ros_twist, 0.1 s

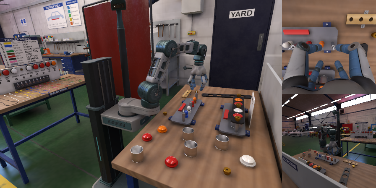R 424 361 135, 0 0 -100, 71 71 0, 63, tips 0 -42 158, 41 0 158, 0 41 158, -41 0 158. Base. Camera 642 -802 524, -48 80 -35, 87 49 -7

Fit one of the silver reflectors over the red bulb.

twist: {linear: {x: 0.092, y: -0.205, z: 0.004}, angular: {x: 0.00, y: 0.00, z: 0.00}}
gripper: {position: 0.067}
thumb: {thumb_x: 0.000, thumb_y: 0.000, thumb_z: 0.000}
index: {index_x: 0.000, index_y: 0.000, index_z: 0.000}
middle: {middle_x: 0.000, middle_y: 0.000, middle_z: 0.000}
ring: {ring_x: 0.000, ring_y: 0.000, ring_z: 0.000}
cmd_vel: {linear: {x: 0.000, y: 0.000}, angular: {z: 0.00}}
